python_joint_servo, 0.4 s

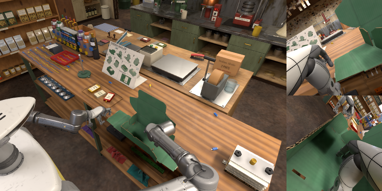R joints 67 44 -85 99 77 -32 -25, 650 -46 12, 24 0 -97, 1 100 0, 75, tips 9 -10 132, 16 115 133, 6 47 80, -11 43 72. L joints 12 62 -52 120 -17 -50 93, 566 287 23, 40 -12 -91, -92 -6 -39, 30, tips 14 -19 122, 17 -83 123, 7 -47 80, -11 -44 71. Torso joints 765. Base. Camera 101 -423 935, 58 48 -65, 64 -77 0
right.servo_j([1.171, 0.768, -1.478, 1.721, 1.339, -0.565, -0.440])
right.gripper.move(0.075)
right.move_thumb(0.009, -0.010, 0.132)
right.move_index(0.016, 0.115, 0.133)
right.move_middle(0.006, 0.047, 0.080)
right.move_ring(-0.011, 0.043, 0.072)
left.servo_j([0.216, 1.081, -0.904, 2.100, -0.304, -0.871, 1.624])
left.gripper.move(0.030)
left.move_thumb(0.014, -0.019, 0.122)
left.move_index(0.017, -0.083, 0.123)
left.move_middle(0.007, -0.047, 0.080)
left.move_ring(-0.011, -0.044, 0.071)
torso.move(0.765)
base.move(0.000, 0.000, 0.000)

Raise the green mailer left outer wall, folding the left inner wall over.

right.servo_j([1.162, 0.753, -1.488, 1.698, 1.356, -0.562, -0.465])
right.gripper.move(0.060)
right.move_thumb(0.010, -0.006, 0.134)
right.move_index(0.021, 0.117, 0.132)
left.servo_j([0.218, 0.948, -0.874, 1.974, -0.425, -0.910, 1.692])
left.move_thumb(0.014, -0.018, 0.123)
left.move_ring(-0.011, -0.044, 0.072)
